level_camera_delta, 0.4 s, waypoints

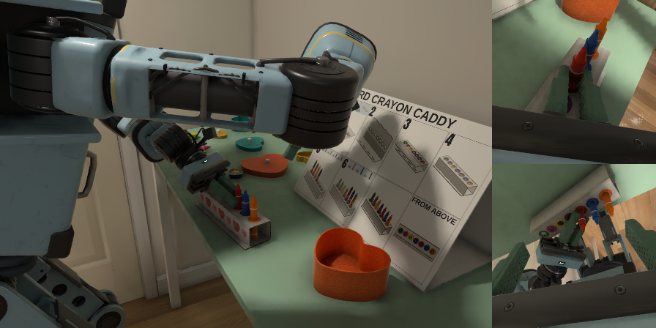R 73 307 772, -47 88 -5, 11 1 -99, 110. L -32 433 757, 72 42 -55, -60 -2 -80, 13. Base. Camera 500, -1 42 91, 100 2 0

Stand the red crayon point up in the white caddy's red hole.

L499501501500500500515 B500500500
